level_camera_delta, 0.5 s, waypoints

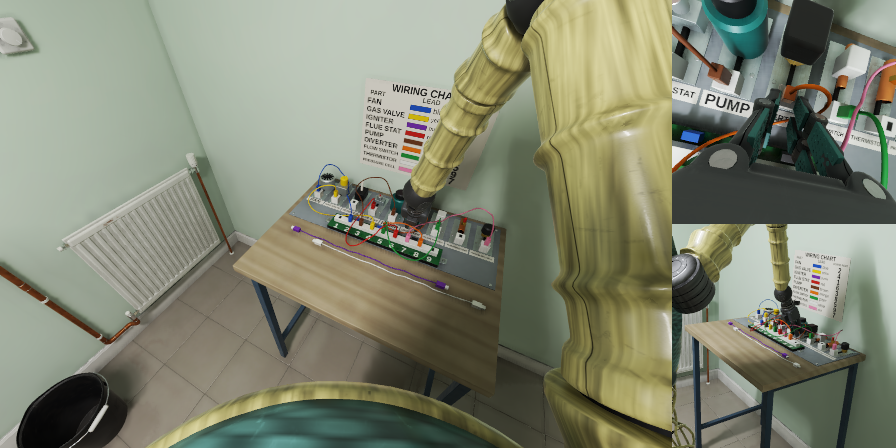R 272 632 665, 21 88 42, 89 1 -46, 20. Base. Camera 684, 0 69 72, 100 0 0

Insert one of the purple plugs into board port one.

R497485493500500500506 B500500500
